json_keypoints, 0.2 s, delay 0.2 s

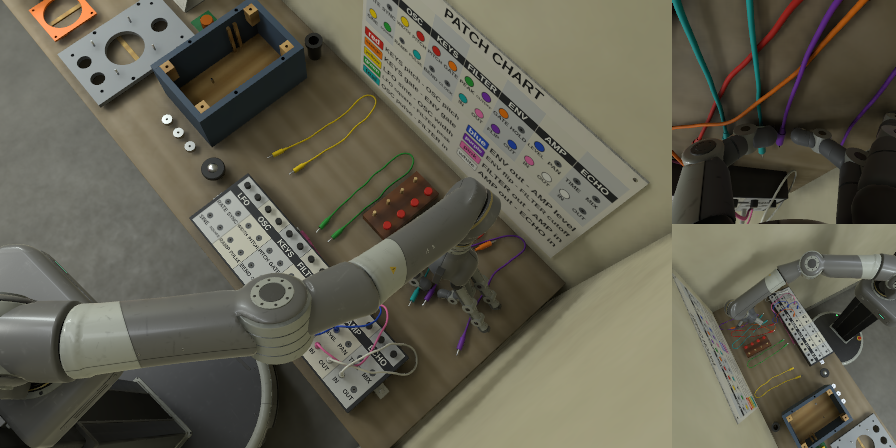R 617 -401 6, -32 -14 -94, 23 -97 7, 16, tips 0 -21 158, 30 125 157, 0 19 160, -30 122 159. Base. Camera 311 -425 1184, 23 22 -95, 66 -75 -2
{"arm": {"points": [655.2, -383.8, 118.9, 613.1, -383.3, 5.1, 621.2, -418.1, 7.6], "thumb": [0.0, -20.6, 157.6], "index": [30.3, 125.0, 156.8], "middle": [0.0, 18.6, 160.3], "ring": [-30.3, 121.9, 159.5]}, "base": [0.0, 0.0, 0.000]}

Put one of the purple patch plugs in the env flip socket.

{"arm": {"points": [648.1, -383.1, 116.6, 605.6, -381.8, 2.8, 614.3, -418.7, 5.5], "thumb": [0.0, -22.2, 159.1], "index": [30.3, 124.9, 156.9], "middle": [0.0, 18.5, 160.6], "ring": [-30.3, 125.5, 155.9]}, "base": [-0.2, 0.0, 0.001]}
